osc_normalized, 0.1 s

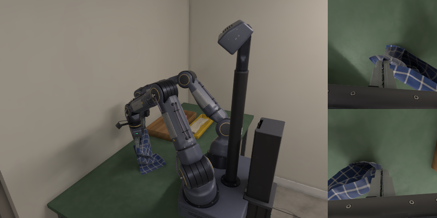R 595 -174 229, 0 0 -100, 8 -100 0, 2. L 490 35 232, 0 -1 -100, 74 -67 1, 1. Base. Camera -215 876 922, 48 -78 -40, -86 -51 -4

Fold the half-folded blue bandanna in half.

[0.024, -0.014, 0.098, 0.000, 0.000, -0.162, 0.93, 0.006, 0.056, 0.120, 0.008, 0.000, 0.092, 1.00, 0.000, 0.000, 0.000]
